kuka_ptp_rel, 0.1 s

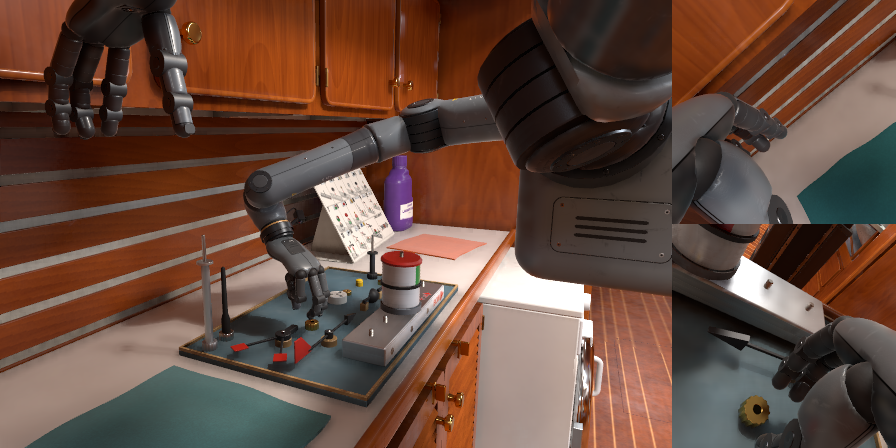R joints 81 34 -91 67 127 -88 -122, 535 -93 56, 0 -1 -100, -96 28 0, 39, tips 17 19 124, 26 75 125, 6 75 124, -13 41 67. L joints 61 138 -39 141 114 -54 35, 429 335 397, 0 0 -100, -100 0 0, 96, tips 17 13 122, 29 -106 123, 6 -107 125, -18 -107 121. Torso joints 763. Base. Camera 47 630 390, 49 -85 -20, -87 -50 -1

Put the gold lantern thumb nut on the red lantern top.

R: PTP_REL {A1 -0.80, A2 0.44, A3 -0.20, A4 0.58, A5 -0.53, A6 0.65, A7 -0.29}
R: GRIP(37.2)
R: SET_thumb({thumb_x 0.0, thumb_y 2.7, thumb_z 0.0})
R: SET_index({index_x 0.0, index_y -2.7, index_z 0.0})
R: SET_middle({middle_x 0.0, middle_y -3.0, middle_z -0.1})
L: PTP_REL {A1 -0.03, A2 -0.05, A3 0.05, A4 0.00, A5 -0.05, A6 -0.02, A7 0.07}
